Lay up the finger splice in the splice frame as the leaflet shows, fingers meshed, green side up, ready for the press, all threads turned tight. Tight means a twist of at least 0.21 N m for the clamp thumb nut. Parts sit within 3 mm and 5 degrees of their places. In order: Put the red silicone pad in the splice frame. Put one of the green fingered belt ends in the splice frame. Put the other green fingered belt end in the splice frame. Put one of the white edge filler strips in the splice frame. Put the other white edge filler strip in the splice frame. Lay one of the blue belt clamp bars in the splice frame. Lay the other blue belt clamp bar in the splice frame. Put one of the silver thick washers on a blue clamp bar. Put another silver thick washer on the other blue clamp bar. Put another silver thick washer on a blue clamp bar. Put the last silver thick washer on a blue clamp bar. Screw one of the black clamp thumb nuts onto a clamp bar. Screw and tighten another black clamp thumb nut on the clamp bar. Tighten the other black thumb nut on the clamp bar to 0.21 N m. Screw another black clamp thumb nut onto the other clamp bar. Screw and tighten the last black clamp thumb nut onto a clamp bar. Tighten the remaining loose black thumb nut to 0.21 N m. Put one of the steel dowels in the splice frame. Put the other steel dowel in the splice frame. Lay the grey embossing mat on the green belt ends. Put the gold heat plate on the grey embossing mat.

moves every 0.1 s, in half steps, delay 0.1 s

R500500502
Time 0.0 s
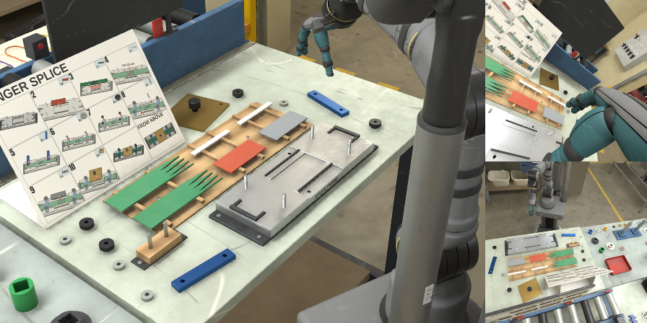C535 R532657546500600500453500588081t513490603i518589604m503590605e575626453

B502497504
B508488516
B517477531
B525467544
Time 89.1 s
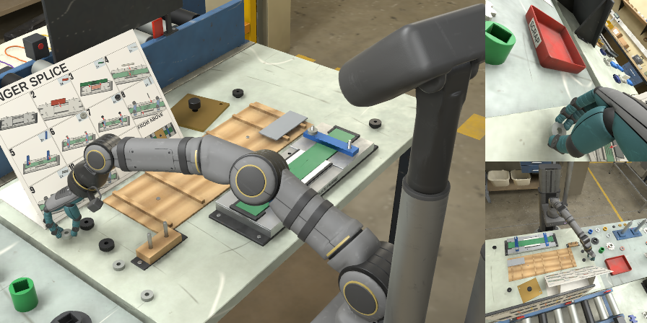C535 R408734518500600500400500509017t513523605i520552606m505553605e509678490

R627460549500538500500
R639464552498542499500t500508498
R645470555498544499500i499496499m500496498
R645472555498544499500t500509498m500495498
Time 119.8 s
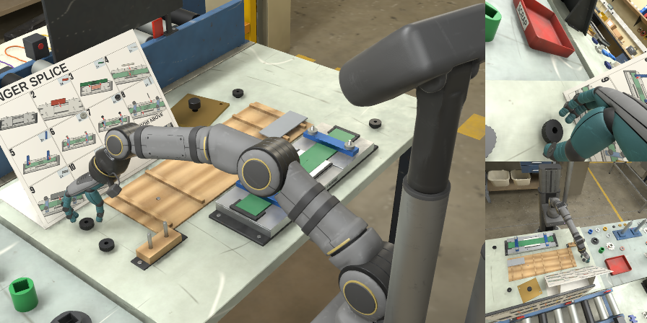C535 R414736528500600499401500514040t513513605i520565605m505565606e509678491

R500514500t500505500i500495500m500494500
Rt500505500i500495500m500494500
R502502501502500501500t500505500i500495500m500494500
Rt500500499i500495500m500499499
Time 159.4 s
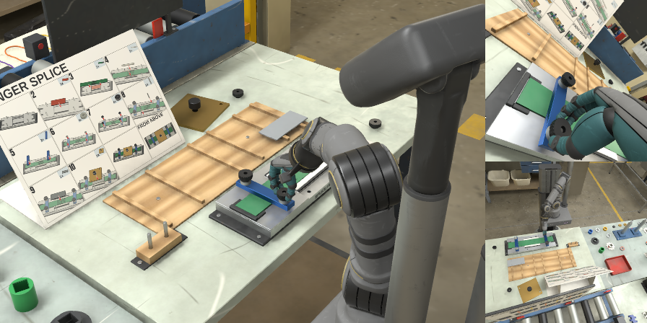C535 R518725533500600499453500588021t513523604i521555605m505558605e541648440

R503498502500582500500
R505500503500582500500
R505500503499582497500e375588464
R507500504499580497500
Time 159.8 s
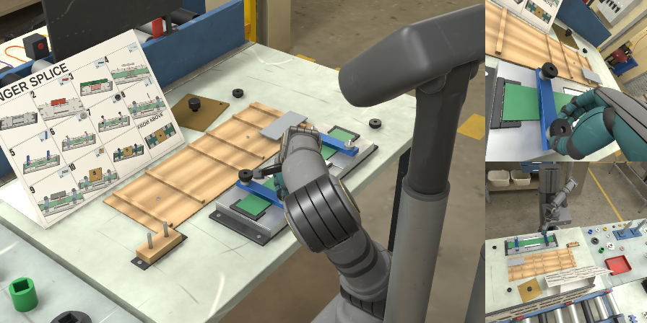C535 R517725533499600500495500600021t512524604i521555605m505558605e526655432

R508502502499566497500
R508502502498550499500
R509502501498538499500t507517494m499489495
R507500500498532499500
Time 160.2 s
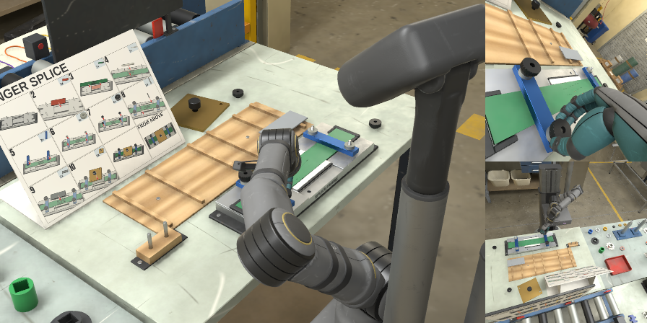C535 R517725533499600501531500595021t510523604i521554605m506558605e509669429

R507500500498530499500
R507500500498528499500
R508500498498528499500t509518495
R508500498498528499500e470536507
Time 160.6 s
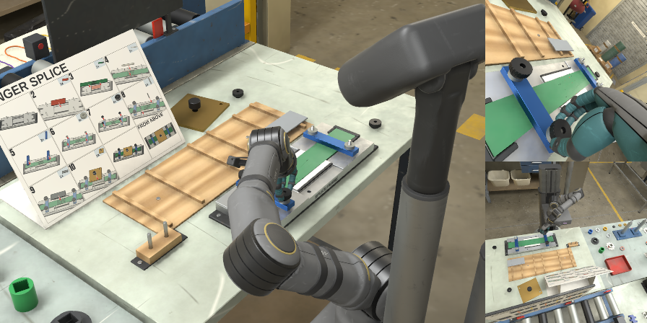C535 R517725533499600501543500590021t510522604i521554605m505558605e505673430

R508500498498528499500
R502500501500492500500
Rt510519494m500491497
hold
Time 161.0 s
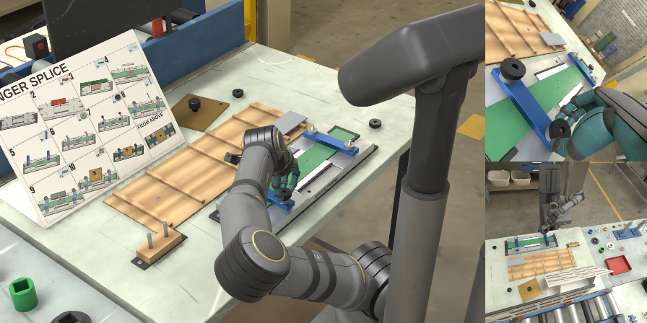C535 R517725533499600501549499587021t510522604i521554605m505557604e502677431

hold
hold
Rt505510498i498495499m500496499
Rt499500500i500499500m500499500
Rt500499500i500501500m500501500
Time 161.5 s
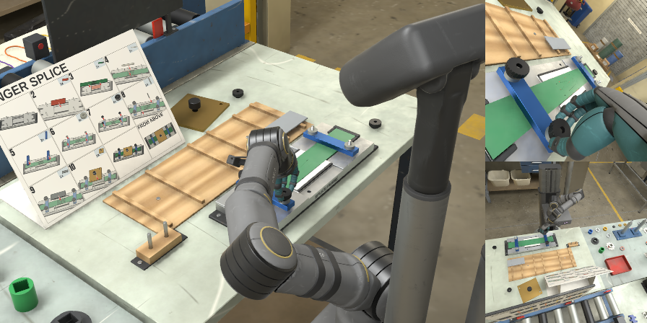C535 R517725533499600501545499590021t511522604i521554605m505557604e504675430

Rt500499500i500502500m500502500
Rt501499500i500502500m500502500
Rt501498500i500502500m500503500
Rt501496500i500504500m500503500
Rm500501500
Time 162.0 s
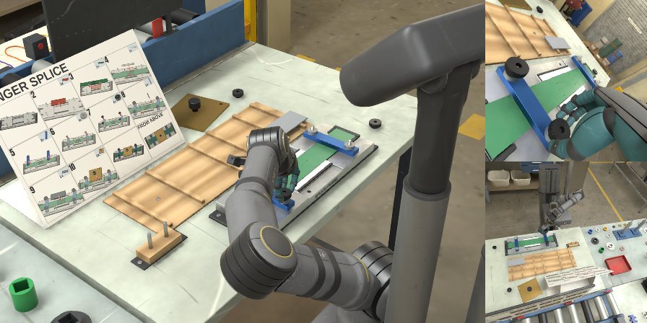C535 R518725533499600501545499589028t511519604i522558605m504560605e504675430

Ri499503500
Rt501499500m501501500
R499492502t501498500i499504500m501504500
R499480502i499503500
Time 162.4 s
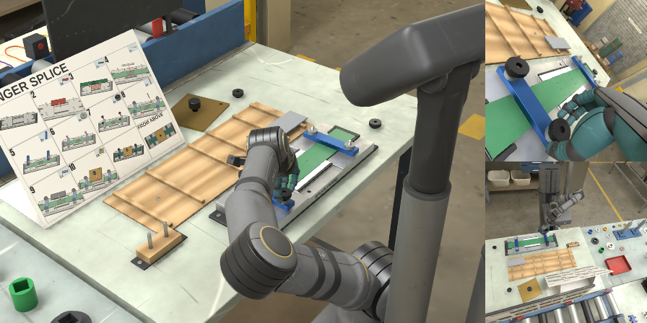C535 R518725533500600501545499589033t512516604i521561605m505561605e504675430

R499470502500496500500
R496468502500486500500
R491470504500466500500
R484474507499438502500
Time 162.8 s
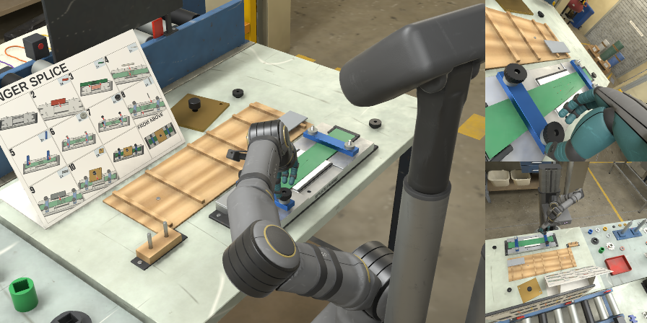C535 R517721533499600501539499592038t512514604i520564605m505564605e506672429

R476480509499412502500
R473484509499392502500
R470490510500384500500e649392555
R471494513500378500500e645410581
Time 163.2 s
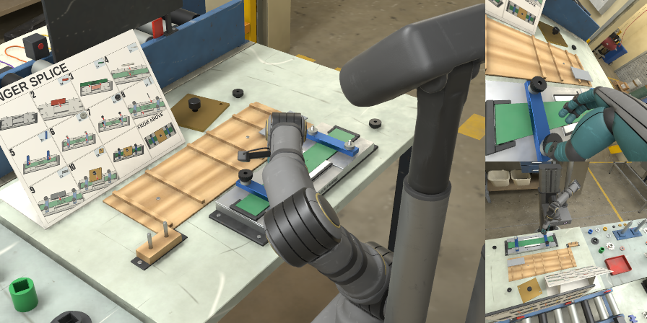C535 R513717534498600500495500600038t512514604i520564605m505564605e519660430

R470498515500378500500e626432600
R470500519500376500500e606452615
R469500521500376500500
R468500522500376500500
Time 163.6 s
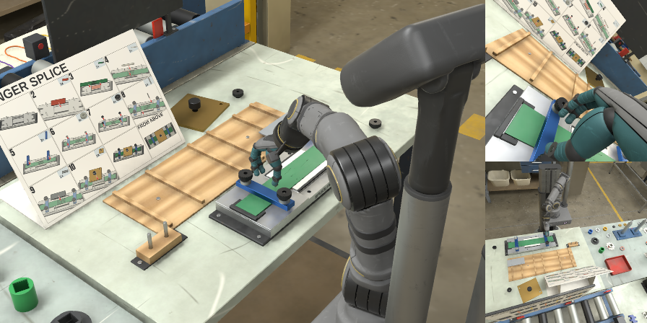C535 R508717536499600498434501575038t512514604i520564605m505564605e540647443

R467500527502376501500
R468500534501378503500
R468500541501380503500
R468502553501382503500
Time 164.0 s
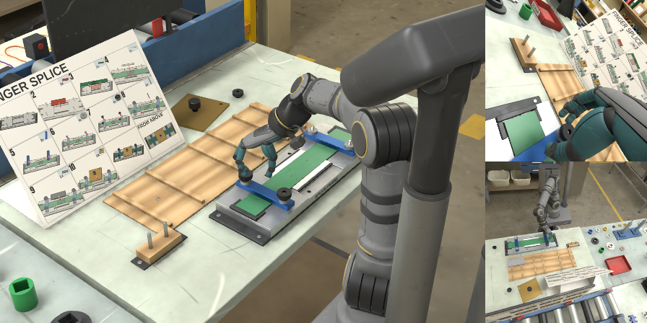C535 R502716541500600499400500509038t512514604i520564605m505564605e554648472

R471508560502394501500
R476514563500412500500
R482520552500436500500
R490522536500462500500
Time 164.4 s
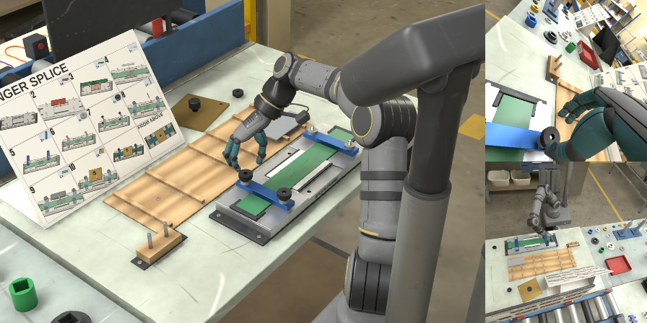C535 R499717549500600499408500461038t512514604i520564605m505565605e556656491

R495520520500480500500
R498512508
hold
hold
